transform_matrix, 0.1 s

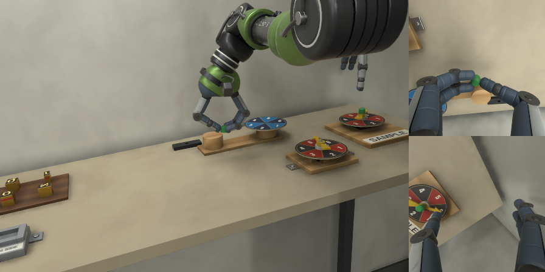R 622 -187 124, 22 0 -98, 89 -40 20, 126, tips 0 -75 146, 12 74 147, -12 74 147. L 508 255 75, 0 0 -100, 20 98 0, 7, tips 0 13 129, 12 -11 131, -12 -11 131. Camera -224 502 352, 90 -25 -35, -30 -95 -9
right matrix: 0.394 0.894 0.216 0.622 0.915 -0.404 0.002 -0.187 0.088 0.197 -0.976 0.124; gripper: 0.126; thumb: 0.000 -0.075 0.146; index: 0.012 0.074 0.147; middle: -0.012 0.074 0.147
left matrix: -0.979 0.204 0.003 0.508 0.204 0.979 0.001 0.255 -0.003 0.001 -1.000 0.075; gripper: 0.007; thumb: 0.000 0.013 0.129; index: 0.012 -0.011 0.131; middle: -0.012 -0.011 0.131

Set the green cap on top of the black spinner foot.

right matrix: 0.394 0.894 0.216 0.622 0.915 -0.403 0.002 -0.187 0.089 0.197 -0.976 0.124
left matrix: -0.979 0.205 -0.002 0.477 0.205 0.979 -0.005 0.201 0.001 -0.005 -1.000 0.077; gripper: 0.000; thumb: 0.000 0.010 0.128; index: 0.012 -0.009 0.130; middle: -0.012 -0.009 0.130
